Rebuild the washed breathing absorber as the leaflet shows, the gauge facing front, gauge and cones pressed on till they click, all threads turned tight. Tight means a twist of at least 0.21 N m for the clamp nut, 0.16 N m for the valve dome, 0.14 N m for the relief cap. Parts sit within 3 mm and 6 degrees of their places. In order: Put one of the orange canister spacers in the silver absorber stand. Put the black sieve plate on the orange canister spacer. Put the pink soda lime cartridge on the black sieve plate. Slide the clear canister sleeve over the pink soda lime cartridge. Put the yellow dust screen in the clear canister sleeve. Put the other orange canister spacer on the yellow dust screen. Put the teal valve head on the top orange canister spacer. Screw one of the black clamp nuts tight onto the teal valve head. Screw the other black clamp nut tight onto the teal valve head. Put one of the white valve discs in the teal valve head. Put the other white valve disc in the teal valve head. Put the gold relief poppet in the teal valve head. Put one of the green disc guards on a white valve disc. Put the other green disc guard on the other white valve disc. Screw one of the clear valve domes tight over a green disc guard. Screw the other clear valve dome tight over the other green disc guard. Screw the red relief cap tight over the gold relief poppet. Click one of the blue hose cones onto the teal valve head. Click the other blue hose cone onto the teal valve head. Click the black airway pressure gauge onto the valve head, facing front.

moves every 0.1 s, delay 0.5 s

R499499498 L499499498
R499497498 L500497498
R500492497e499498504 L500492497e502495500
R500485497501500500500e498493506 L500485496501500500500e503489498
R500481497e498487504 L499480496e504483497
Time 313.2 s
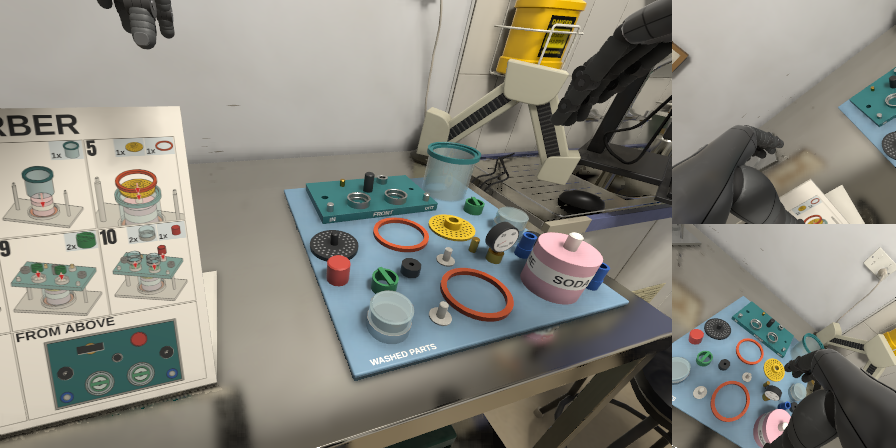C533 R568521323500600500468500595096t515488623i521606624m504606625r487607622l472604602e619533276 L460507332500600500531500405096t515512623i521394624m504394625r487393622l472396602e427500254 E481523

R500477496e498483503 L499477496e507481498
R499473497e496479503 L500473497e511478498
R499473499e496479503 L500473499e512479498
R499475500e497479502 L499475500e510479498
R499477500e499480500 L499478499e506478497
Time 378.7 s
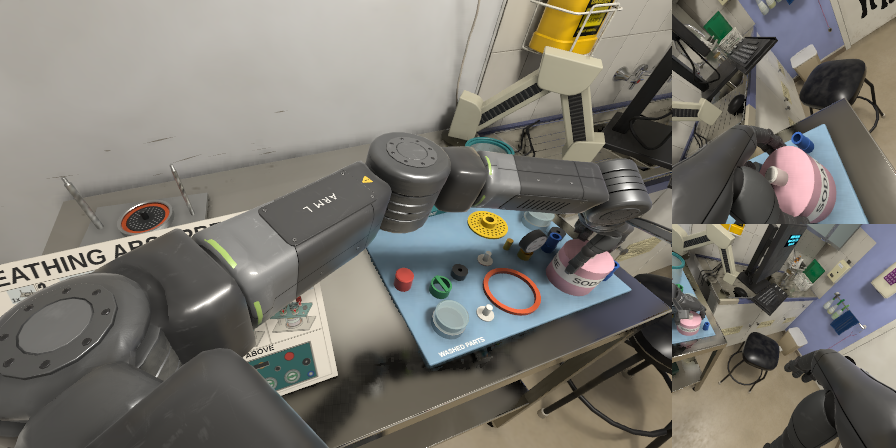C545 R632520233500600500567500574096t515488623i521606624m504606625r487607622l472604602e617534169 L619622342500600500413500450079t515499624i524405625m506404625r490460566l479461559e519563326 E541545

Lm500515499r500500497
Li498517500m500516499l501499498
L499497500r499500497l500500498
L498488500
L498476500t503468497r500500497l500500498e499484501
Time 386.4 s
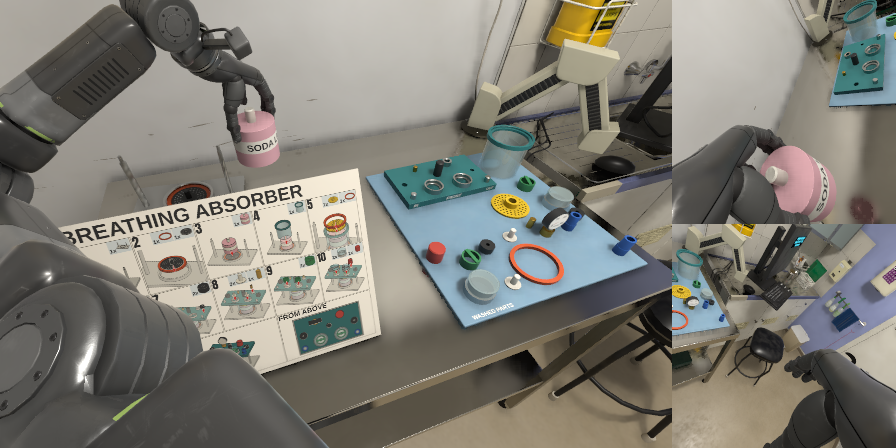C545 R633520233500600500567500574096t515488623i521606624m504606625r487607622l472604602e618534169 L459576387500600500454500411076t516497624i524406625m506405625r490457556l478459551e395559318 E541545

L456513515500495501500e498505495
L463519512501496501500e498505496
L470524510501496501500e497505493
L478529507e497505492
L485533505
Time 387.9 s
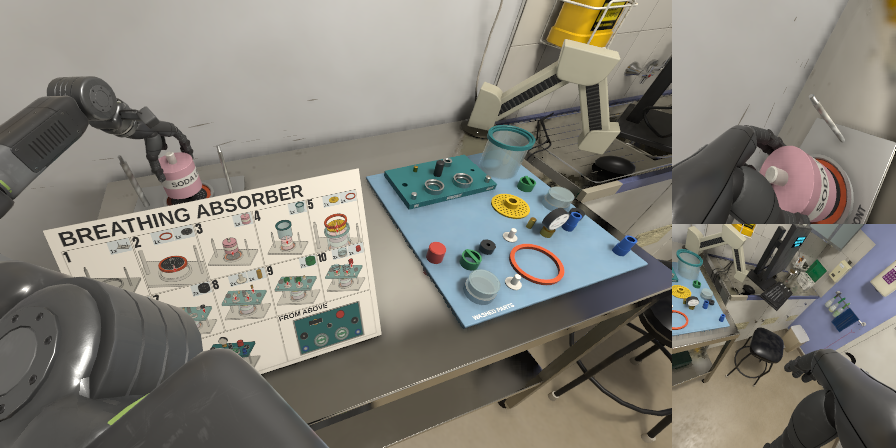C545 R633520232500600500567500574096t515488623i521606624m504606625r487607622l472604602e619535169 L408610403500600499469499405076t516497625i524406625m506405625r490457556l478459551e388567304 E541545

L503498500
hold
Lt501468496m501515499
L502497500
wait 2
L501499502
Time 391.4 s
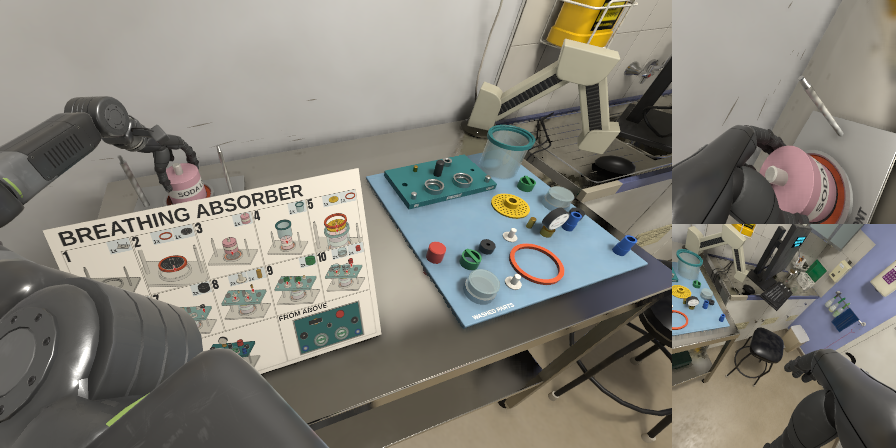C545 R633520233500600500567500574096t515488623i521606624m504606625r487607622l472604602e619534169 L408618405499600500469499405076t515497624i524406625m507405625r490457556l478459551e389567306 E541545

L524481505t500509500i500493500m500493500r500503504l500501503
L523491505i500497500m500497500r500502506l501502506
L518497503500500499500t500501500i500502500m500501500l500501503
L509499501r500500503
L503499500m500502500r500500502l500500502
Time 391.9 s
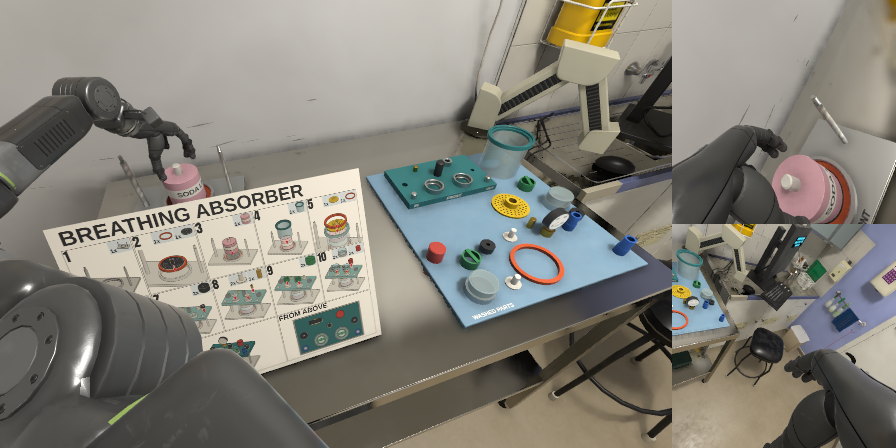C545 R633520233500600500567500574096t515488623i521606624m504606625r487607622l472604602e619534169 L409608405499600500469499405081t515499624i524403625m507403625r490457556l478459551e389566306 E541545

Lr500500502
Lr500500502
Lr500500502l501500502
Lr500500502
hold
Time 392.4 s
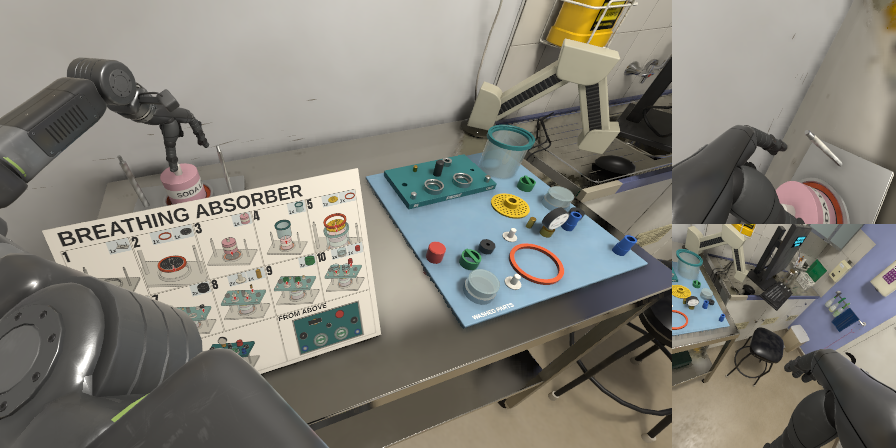C545 R633520233500600500567500574096t515488623i521606624m504606625r487607622l472604602e618534169 L417603406500600500469500405092t515507624i524402627m507398625r490459562l478460556e390564309 E541545

L501500501l500501501
hold
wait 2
Lt500501500i500494498
Lt500508498i500486494m499495498r500501505l501500501
Lt500517493i499477489m499485493r498491529l501500515
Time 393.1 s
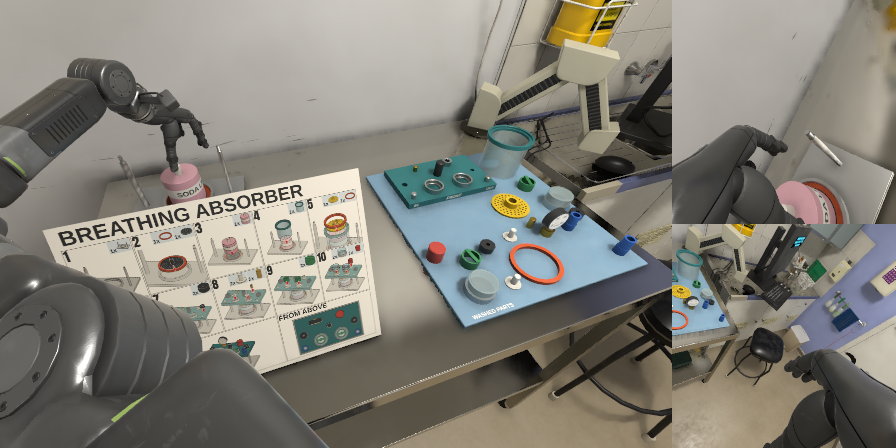C545 R633520233500600500567500574096t515488623i521606624m504606625r487607622l472604602e618534169 L417603407500600500469500405091t515507624i524403627m507399625r490460566l479461559e390564310 E541545

Lt499524486i498471483m498476487r496456547l497479541
Lt502521486i498477484m498477486r494425537l490439539
Lt500513488i499487488r498426513l489416508
Lm499493495r502449492l491436486
Lt499502497m500497498r503478491l498470480
Lr502490494l501491490
hold
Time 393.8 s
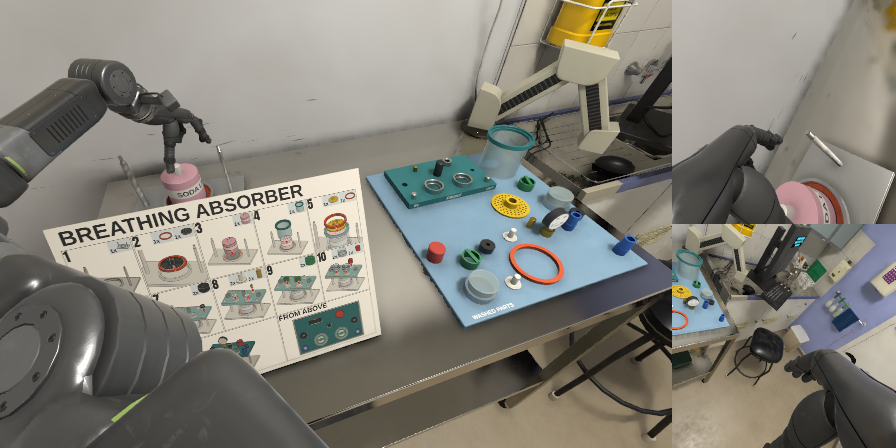C545 R633520233500600500567500574096t515488623i521606624m504606625r487607622l472604602e619534169 L417603407500600500469500405096t515523618i522383619m506385619r488451596l479461578e390564310 E541545

Ll501498498e499495499
Le498489498
Le498487498
Le499489500
Le499488500
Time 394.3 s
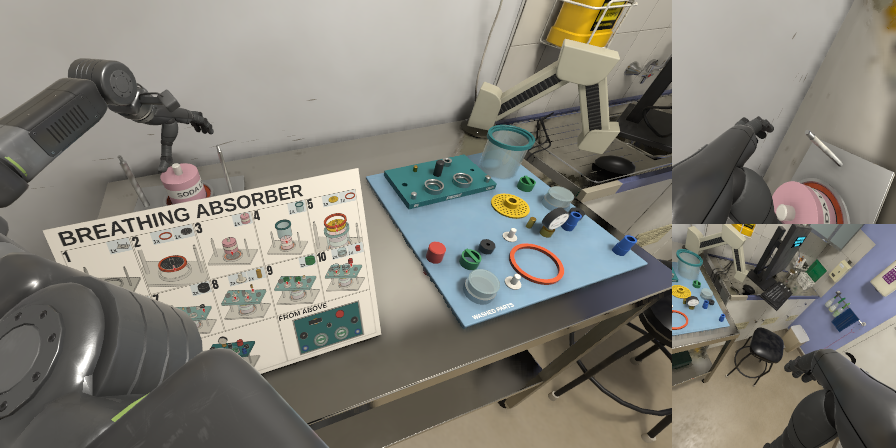C545 R633520233500600500567500574096t515488623i521606624m504606625r487607622l472604602e619534169 L417603407500600500469500405096t515536606i521370607m504370609r488371606l468377585e390564310 E541545

Re499499498 Le499487499
Le500487499
L501499499e500488499
Re501501502 Le500486499
Le501486500
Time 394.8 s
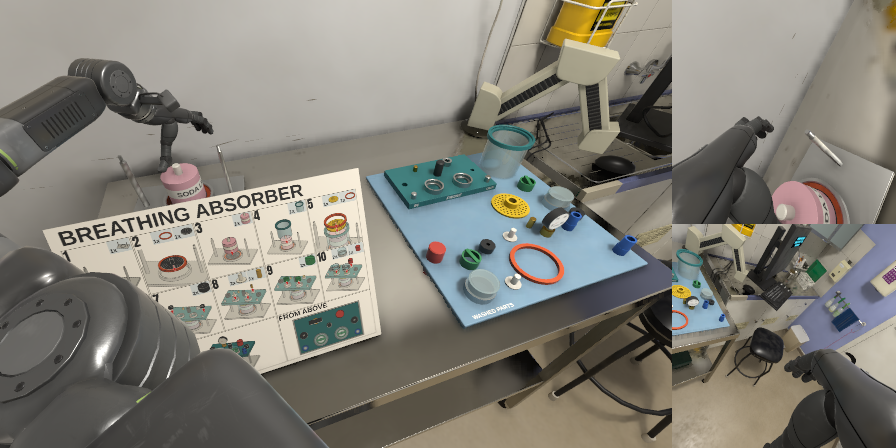C545 R633520233500600500567500574096t515488623i521606624m504606625r487607622l472604602e619534169 L417603407500600500469500405096t515536606i521370607m504369609r488370605l469375583e389559309 E541545

hold
hold
L501499500e500497499
Le500497499
hold
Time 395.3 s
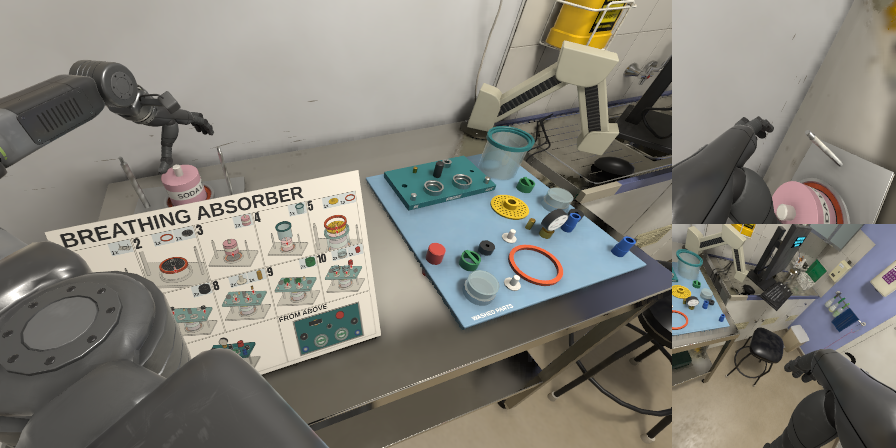C545 R633520233500600500567500574096t515488623i521606624m504606625r487607622l472604602e618535168 L417604407500600500469500405096t515536606i521370607m504369609r488370605l469375583e389553309 E541545

hold
L502488500t500499501i500501501m500501501r500501501l501501502
L503476500t500496503i500503502m500502501
L510465502t500498501i500502501
L519459504t500496503i500503502m500502501
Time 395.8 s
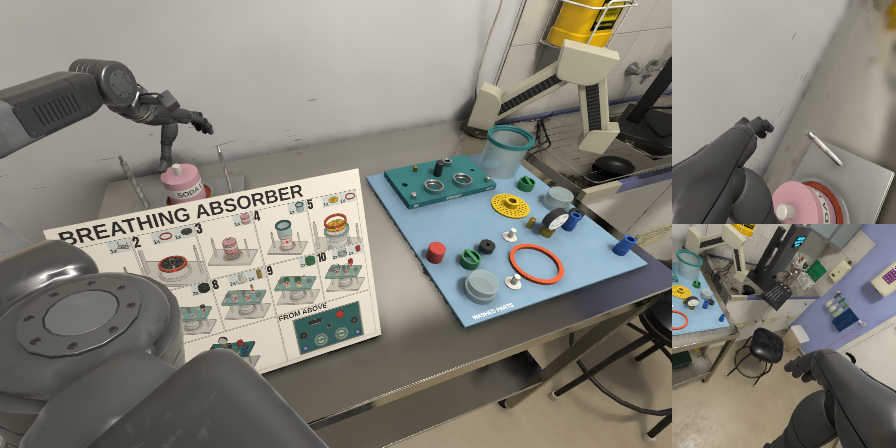C545 R633520233500600500567500574096t515488623i521606624m504606625r487607622l472604602e619535169 L418603407500600500469500405096t515536606i521370607m504369609r488370605l469375583e390549309 E541545

L534463507t500501500i500499500m500501501
L545473510500500501500i500499500
L552484512
L553490512
L554492512
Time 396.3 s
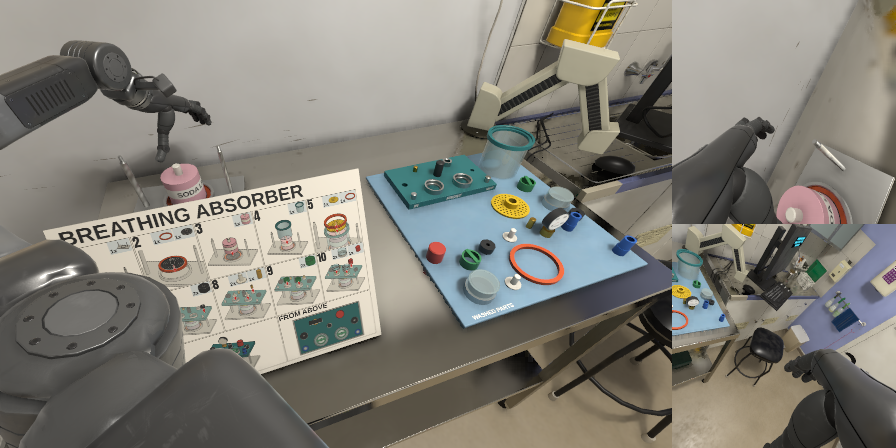C545 R633520233500600500567500574096t515488623i521606624m504606625r487607622l472604602e619535169 L419595407500600500469500405096t515534608i521372609m504371609r488371606l470376585e390549310 E541545

L554492512
L554493512
L554492512500499500500
L554492511
L553493511
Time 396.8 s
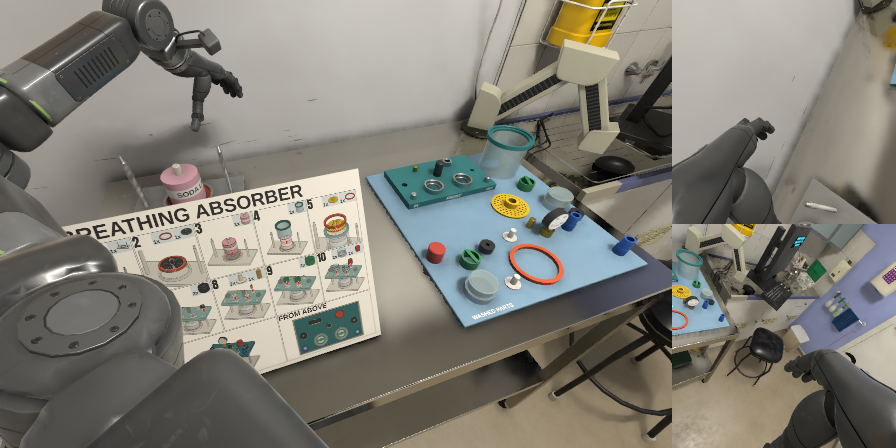C545 R633520233500600500567500574096t515488623i521606624m504606625r487607622l472604602e618535169 L442582412500600500469500405096t515535608i521372609m504372610r488371606l470376585e398553322 E541545

L549495511501500500500
L543498509e533500516
L528507505e518499508
L512513502e505502502
L502510500e499505499
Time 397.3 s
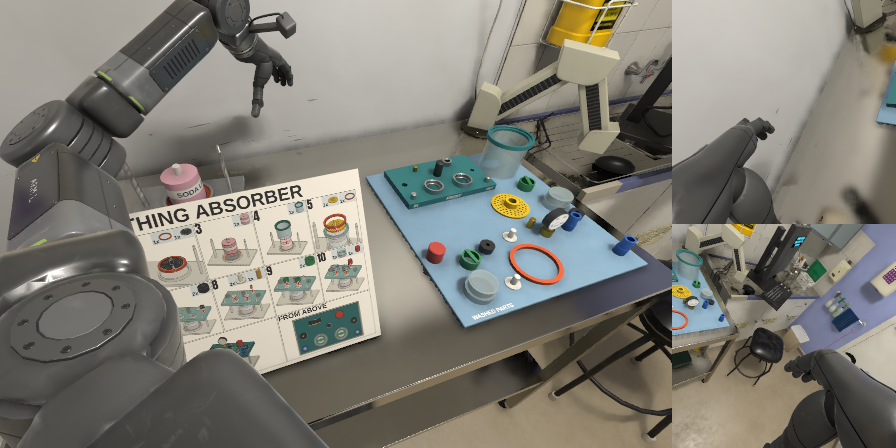C545 R633520233500600500567500574096t515488623i521606624m504606625r487607622l472604602e618535169 L471578418500600500470499405096t515535608i521372609m504372610r488371606l470376585e417559339 E541545

hold
hold
hold
hold
hold
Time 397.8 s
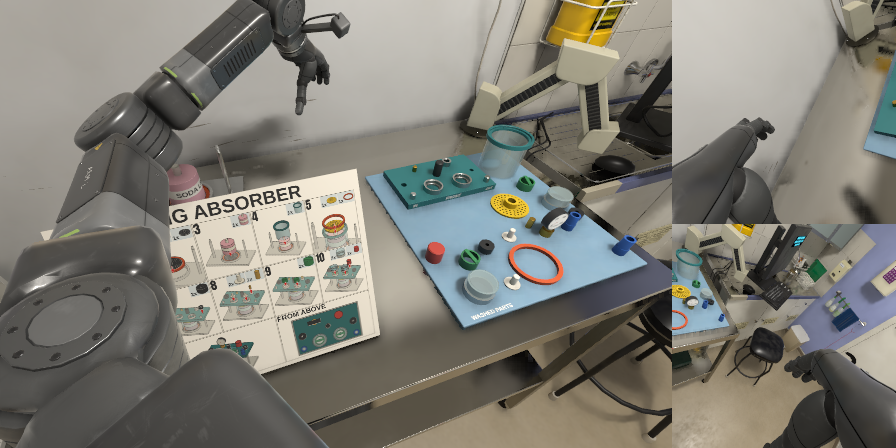C545 R633520233500600500567500574096t515488623i521606624m504606625r487607622l472604602e618535169 L489580422499600500470500405096t515535608i521372609m504372610r488371606l470376585e431560345 E541545

L499499499
L498499498
hold
hold
hold
hold
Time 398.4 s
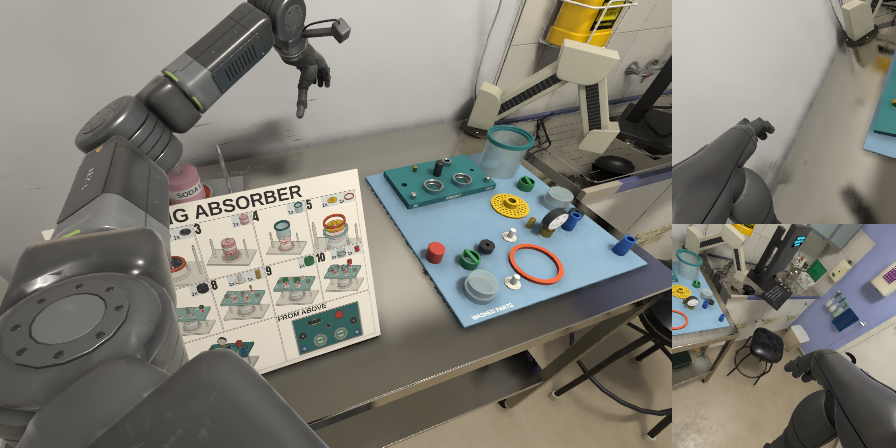C545 R633520233500600500567500574096t515488623i521606624m504606625r487607622l472604602e618535169 L489581422500600500470500405096t515535608i521372609m504372610r488371606l470376585e431560345 E541545

B507499495
B518496486
B531493476
B541490468
B549489462
B553487459
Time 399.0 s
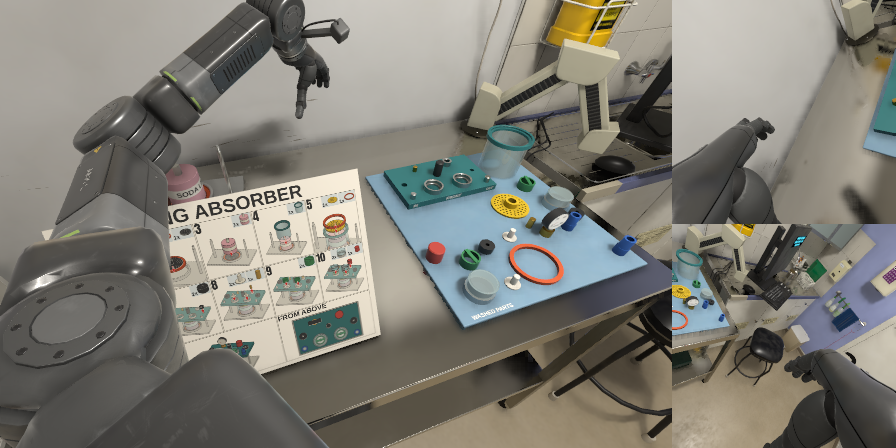C545 R633520233500600500567500574096t515488623i521606624m504606625r487607622l472604602e618535169 L489581422500600500470500405096t515535608i521372609m504372610r488371606l470376585e430560345 E541545

B554487459
B551488460
B545489464
B537491470
B528493478
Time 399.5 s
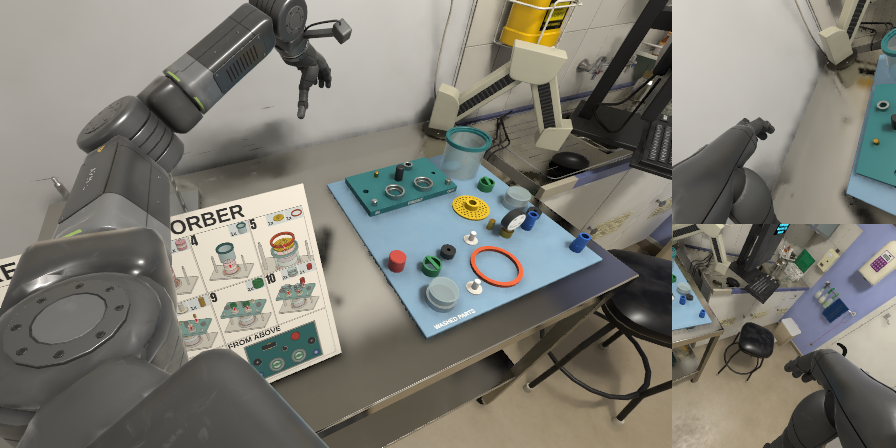C545 R634520233500600500567500574096t515488623i521606624m504606625r487607622l472604602e619535169 L490581422500600500470500405096t515535608i521372609m504372610r488371606l470376585e432560346 E541545

B515497488
hold
hold
hold
hold
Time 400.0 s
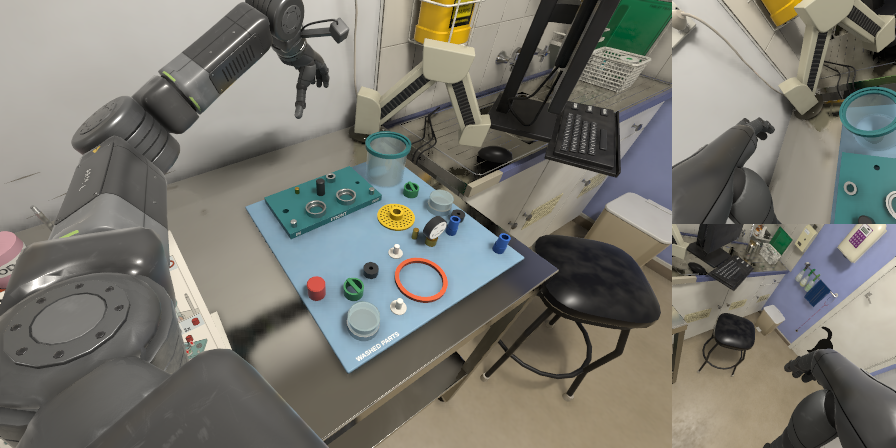C545 R632520232500600500567500574096t515488623i521606624m504606625r487607622l472604602e617535167 L488581421499600500470500405096t515535608i521372609m504372610r488371606l470376585e429560344 E541545

hold
hold
hold
hold
hold
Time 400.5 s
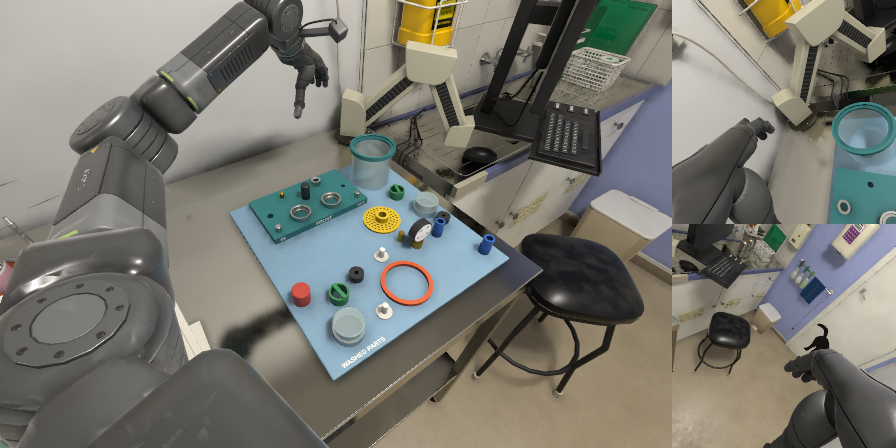C545 R632520232500600501567499574096t515488623i521606624m504606625r487607622l472604602e619535169 L488581421500600501470501405096t515535608i521372609m504372610r488371606l470376585e430560345 E541545

L501491499
L506486500
L519496503500498500500
L532511505500495500500
L539521506500494500500
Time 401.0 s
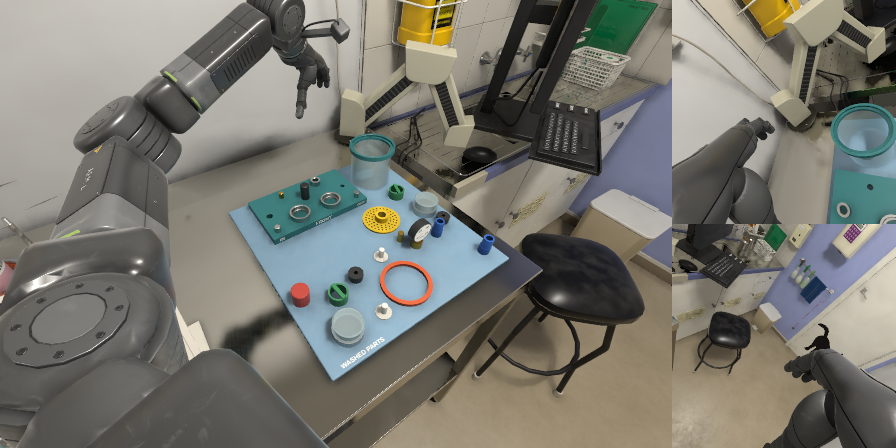C545 R633520233500600500567500574096t515488623i521606624m504606625r487607622l472604602e618535168 L489581422500600500470500405096t515535608i521372609m504372610r488371606l470376585e430560345 E541545

L540524507500494500500
L539525507500494500500
L538524506501494500500
L537524505501494500500
L534525505500494500500
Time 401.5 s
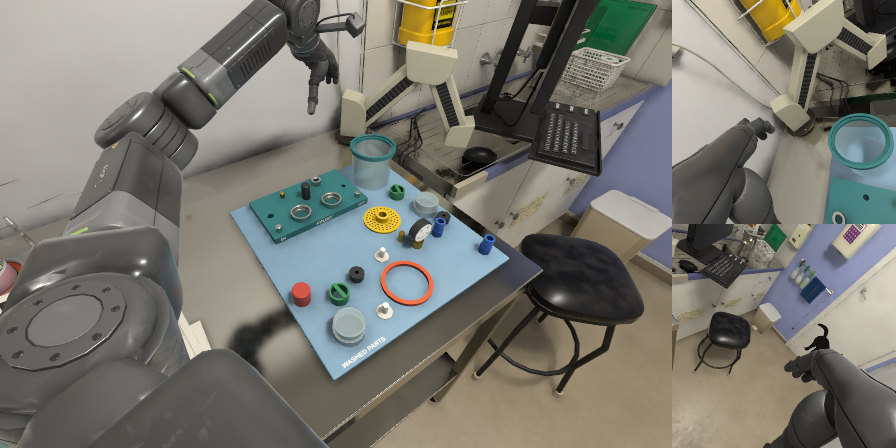C545 R633520233500600500567500574096t515488623i521606624m504606625r487607622l472604602e618535169 L496581423500600500473500404096t515535608i521372609m504372610r488371606l470376585e438560348 E541545

L525526504
R499499499 L516527502501498500500
L507523501
L501517500
L498508499
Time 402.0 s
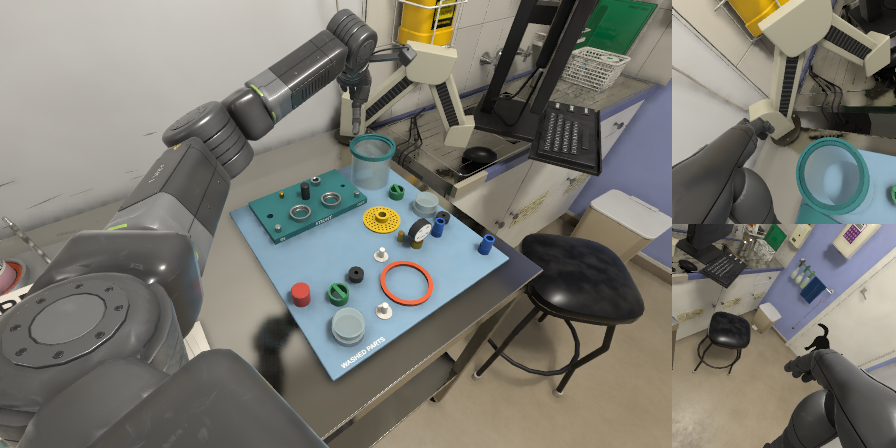C545 R633520233500600500567500574096t515488623i521606624m504606625r487607622l472604602e618535169 L518594426500600500484500401096t515535608i521372609m504372610r488371606l470376585e457565350 E541545

hold
hold
hold
L500504501t500494505i500507505m500505504r500505504l501503504
L500510501500500499500e502501501
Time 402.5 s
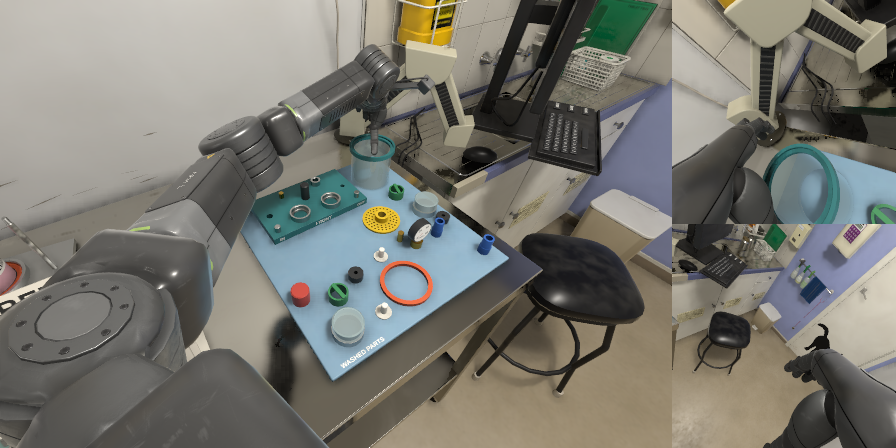C545 R633520232500600500567500574096t515488623i521606624m504606625r487607622l472604602e618535168 L526607428500600500488500401096t515535608i521372609m504372610r488371606l470376585e465569350 E541545

L500512500i500506505m500505504r500505504l501503504
L499509500i500505504m500505504r500504504l501504505
L499506500t500499501i500505504m500505504r500504504l501505505
Lt500499501i500506504m500505504r500505504l501505505
L499499499t500498501i500506503m500505503r500506504l500504504
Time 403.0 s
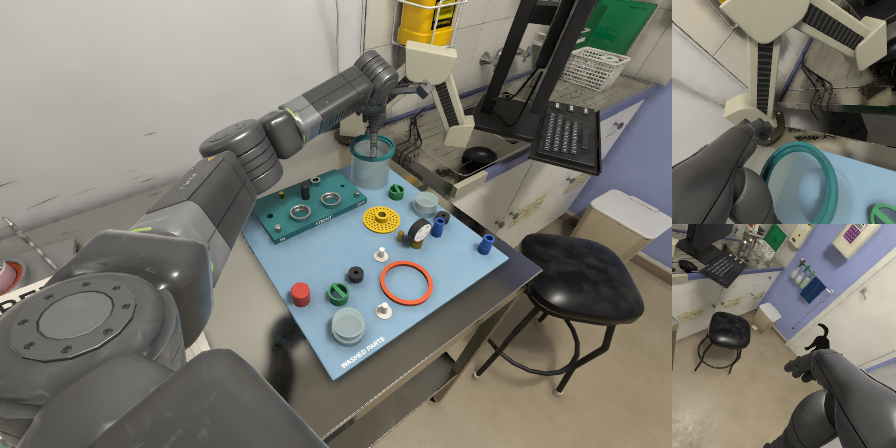C545 R633520233500600500567500574096t515488623i521606624m504606625r487607622l472604602e618535169 L526610428500600500488500401096t515532611i521375612m504374612r488373608l470378587e465570350 E541545

Lt500497502i500506504m500505504r500506504l500505504
Lt500496502m500505503r499506504l500505504
Lt500496503i500504503m500505503r499505503l500505504
Lt500495502i500502501m500506503r500506503l500505504
Lt500495503m500505503r500505503
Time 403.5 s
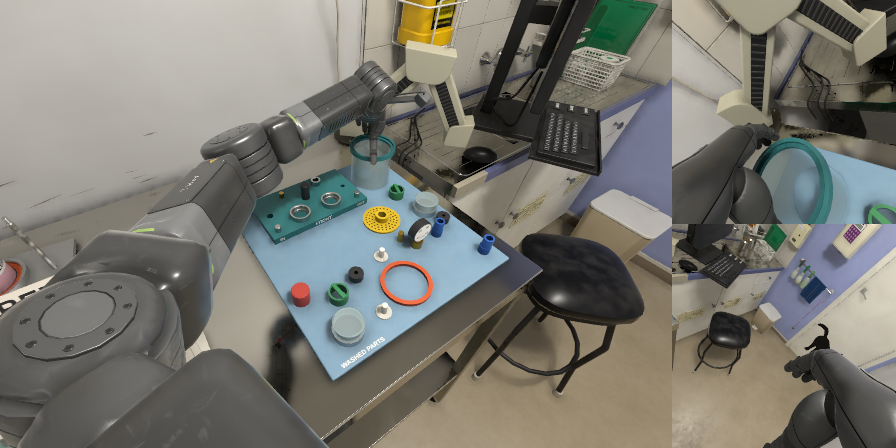C545 R633520233500600500567500574096t515488623i521606624m504606625r487607622l472604602e618535168 L526614428501600500488500401096t515528614i521384618m504382619r488380614l472384594e465571349 E541545

Lt500495503m500505503r500505503l500506504
Lt500499501m500505501r500505502l500506503
Lt500497501i500504502m500502500r500505501l500503502
Lt500489503i500508503m500503500
Lt500481505i500512504m500505501
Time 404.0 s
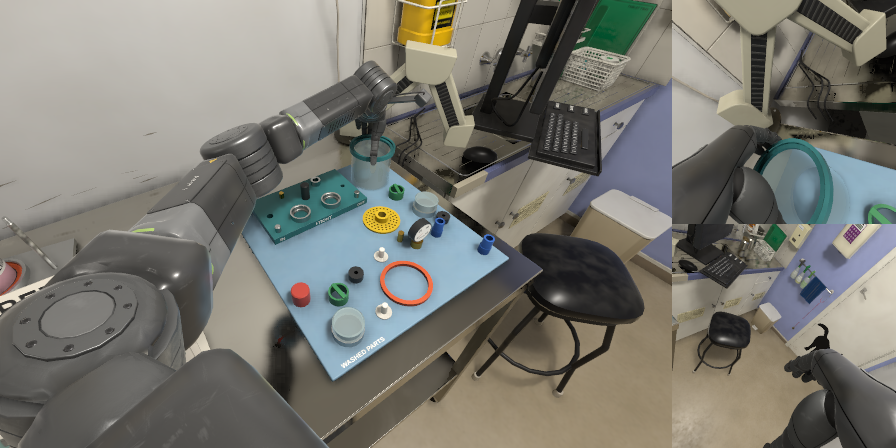C545 R633520233500600500567500574096t515488623i521606624m504606625r487607622l472604602e618535169 L526614428501600500488500401096t515521618i521389622m504390624r487389619l472392600e465571349 E541545

L499500500t500481505m500507501r500503501
Li499513504m500509501r501505501
Lt498485503
L499501499
hold
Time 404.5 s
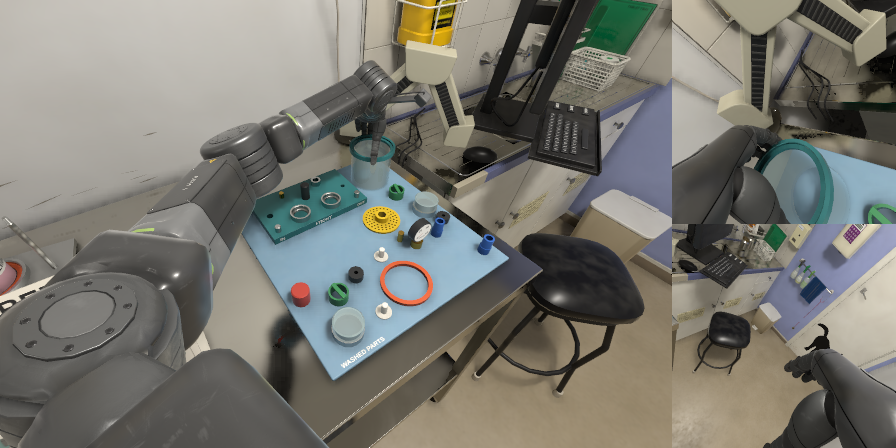C545 R633520233500600500567500574096t515488623i521606624m504606625r487607622l472604602e618535169 L526614428501600500488500401096t515518620i521390622m504391624r487395622l471397603e465571349 E541545

Le498497501
Le497491502
Le496488502
Le496487502
Lt497486502i499514504m501509501e497487502
Le498486502
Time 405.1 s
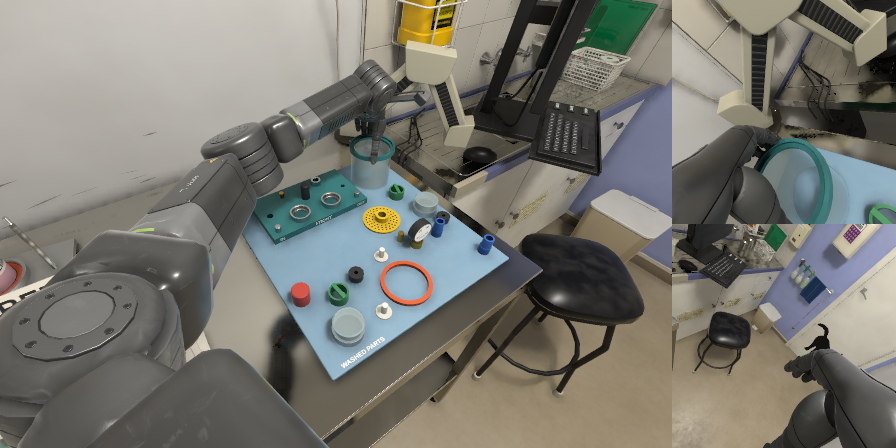C545 R633520233500600500567500574096t515488623i521606624m504606625r487607622l472604602e618535169 L526613429501600500488500401096t516516621i522390622m504391624r487395621l472397603e465571349 E541545

Le498486501
Le499486501
Lt496488502i499515504m501511501r501507502e499486500
hold
Le502494501
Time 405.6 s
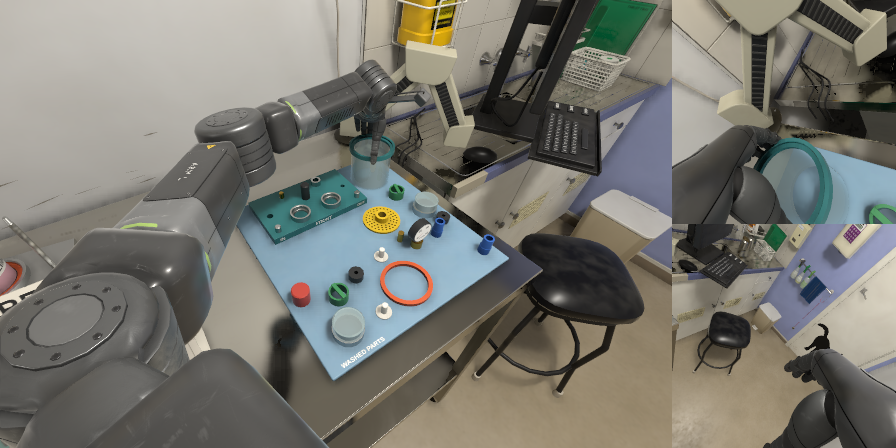C545 R633520233500600500567500574096t515488623i521606624m504606625r487607622l472604602e618535169 L526613429501600500488500401096t516516621i522389622m504391624r487394621l472397603e464565350 E541545

hold
hold
hold
hold
L499491499
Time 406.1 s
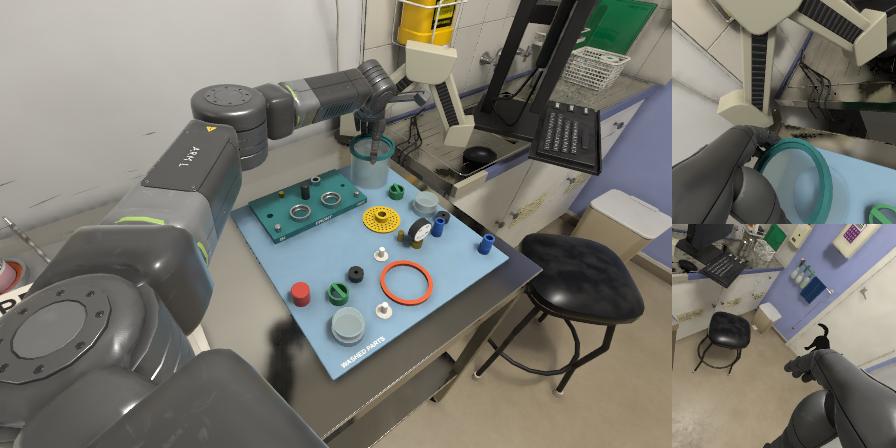C545 R633520233500600500567500574096t515488623i521606624m504606625r487607622l472604602e618534169 L526613429501600500488500401096t515516620i522390622m504391624r487395622l472397603e464558351 E541545

L498480499
L494465499
L487456496500501500500
L476457493500502500500
L465463492500503500500
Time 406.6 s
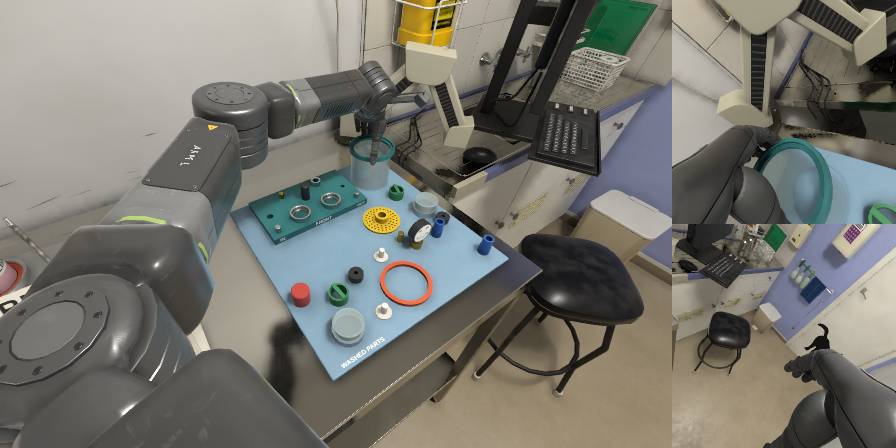C545 R633521233500600500567500574096t515488623i521606624m504606625r487607622l472604602e618535168 L526614428500600500488500401096t515516620i522391622m504391624r487395622l472397603e464557351 E541545

L457471491500503500500t497488502i498513504m500510502r502505501
L455476490500503499500e457492492
L454478490500503500500
L454478490500503500500
L455478489499503500500
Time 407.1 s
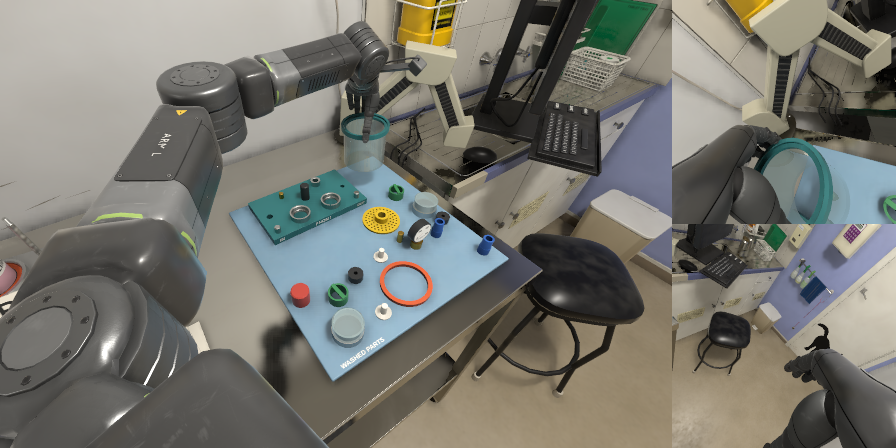C545 R633521232500600500567500574096t515488623i521606624m504606625r487607622l472604602e617535168 L518596427500600500486500401096t515517620i522391622m504391624r487395622l472397603e456551351 E541545

L454477489499503500500
L455477489500503500500
L455478489500503500500
L458482490500503500500
L463487491
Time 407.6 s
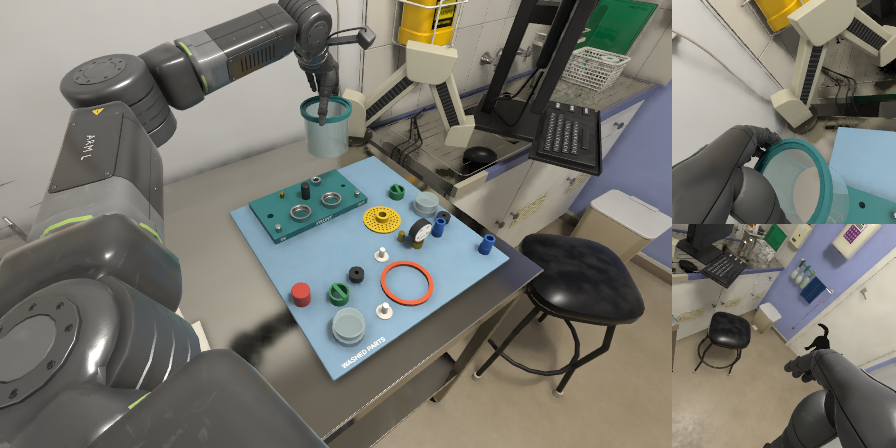C545 R633520233500600500567500574096t515488623i521606624m504606625r487607622l472604602e618534168 L494584422501600500481501402096t515517620i521390622m504391624r488395622l472397603e434547346 E541545

L476499494
L490509497
L499509499
Lt498489502r501506501
hold
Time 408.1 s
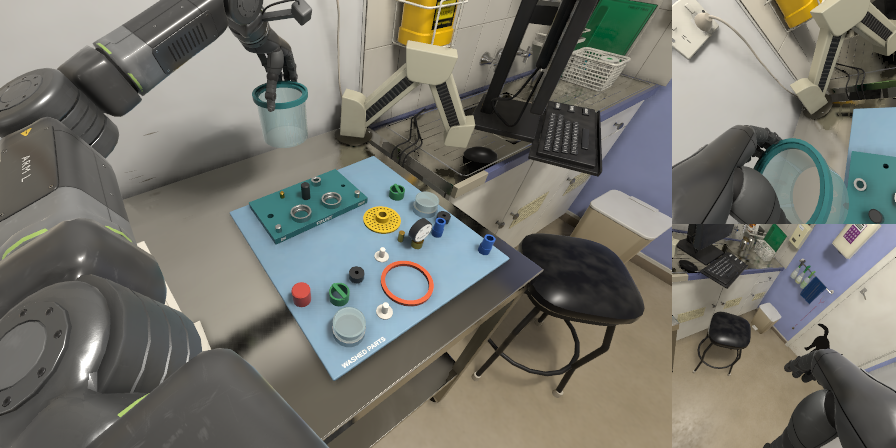C545 R633520233500600500567500574096t515488623i521606624m504606625r487607622l472604602e618535169 L471574418501600500475501403096t515517620i521390622m504391624r488395622l472397603e417549338 E541545

hold
L500497499500501500500
hold
L501498499500500500500 B497500502
B488502509
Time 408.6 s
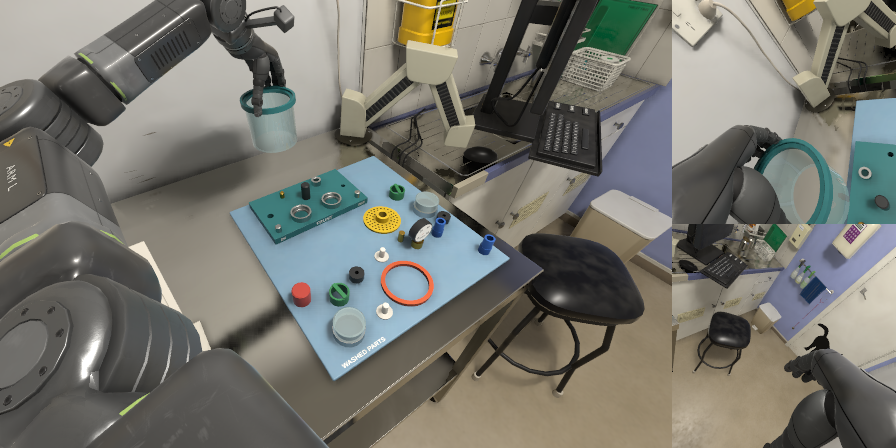C545 R633520233500600500567500574096t515488623i521606624m504606625r487607622l472604602e618535169 L466576417501600500475500403096t515517620i521390622m504391624r487395622l472397603e412551335 E541545

B475504519
B463505529
B454505536
B448506540
B445506542
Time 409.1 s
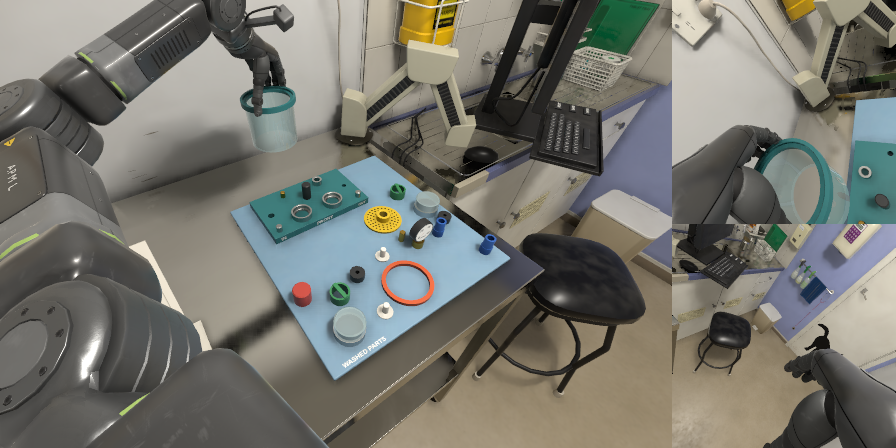C545 R633520233500600500567500574096t515488623i521606624m504606625r487607622l472604602e618534168 L466576417501600500475500403096t515517620i521390622m504391624r487395622l472397603e412551335 E541545

B446506541
B451506538
B458505533
Lt496489502m502510502r501507502 B468504525
B480503516
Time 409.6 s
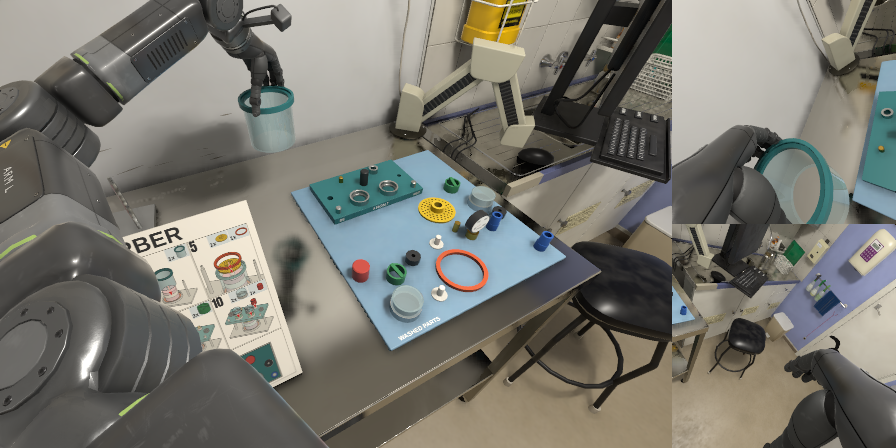C545 R632519232500600500567499574096t515488623i521606624m504606625r487607622l472604602e620535168 L466576416501600500475500403096t515517620i521391622m504391624r487395622l472397603e416551337 E541545

hold
hold
Lr502505501
hold
L496496496
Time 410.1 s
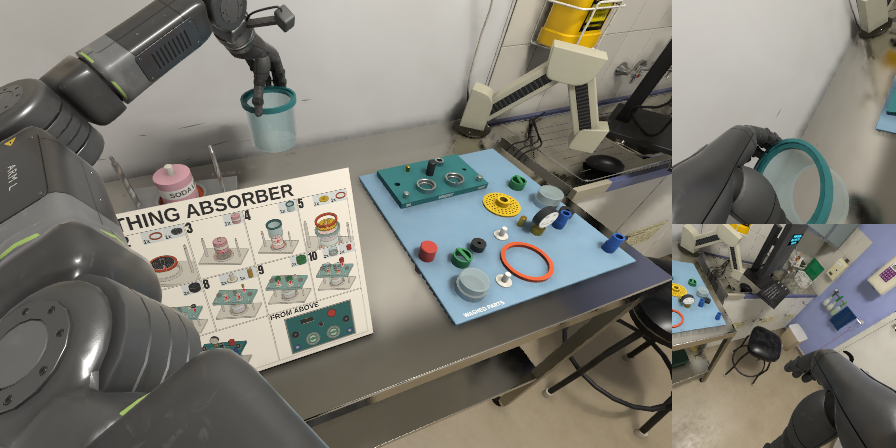C545 R633520233500600500567499574096t515488623i521606624m504606625r487607622l472604602e620535170 L467576417501600500475501403096t515517620i521391622m504391625r487395622l472397603e415551337 E541545

hold
hold
hold
hold
L502497500
